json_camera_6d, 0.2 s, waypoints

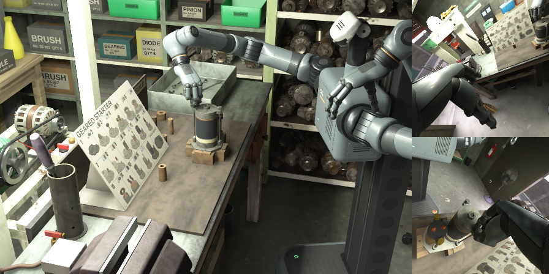R -43 -128 1884, 2 89 46, 45 40 -80, 9, tips 17 34 124, 25 59 126, 6 58 125, -13 40 67. L 373 -73 1335, 1 87 49, 100 -5 7, 96, tips 17 13 122, 29 -106 123, 6 -107 125, -18 -107 121. Base. Camera 1848, -1 -87 -49
{"right": {"position": [-0.043, -0.128, 1.884], "rotation": [0.891, -0.225, 0.395, 0.454, 0.402, -0.795], "gripper": 0.009, "thumb": [0.017, 0.034, 0.124], "index": [0.025, 0.059, 0.126], "middle": [0.006, 0.058, 0.125], "ring": [-0.013, 0.040, 0.067]}, "left": {"position": [0.373, -0.073, 1.335], "rotation": [-0.083, -0.487, 0.870, 0.996, -0.050, 0.067], "gripper": 0.096, "thumb": [0.017, 0.013, 0.122], "index": [0.029, -0.106, 0.123], "middle": [0.006, -0.107, 0.125], "ring": [-0.018, -0.107, 0.121]}, "base": [0.000, 0.000, 0.000]}

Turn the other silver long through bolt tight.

{"right": {"position": [-0.043, -0.128, 1.884], "rotation": [0.976, -0.108, 0.188, 0.216, 0.446, -0.869], "gripper": 0.000, "thumb": [0.018, 0.040, 0.122], "index": [0.025, 0.054, 0.124], "middle": [0.006, 0.056, 0.123], "ring": [-0.013, 0.040, 0.066]}, "left": {"position": [0.373, -0.074, 1.335], "rotation": [-0.083, -0.486, 0.870, 0.996, -0.050, 0.067], "gripper": 0.096, "thumb": [0.017, 0.013, 0.122], "index": [0.029, -0.106, 0.123], "middle": [0.006, -0.107, 0.125], "ring": [-0.018, -0.107, 0.121]}, "base": [0.000, 0.000, 0.000]}
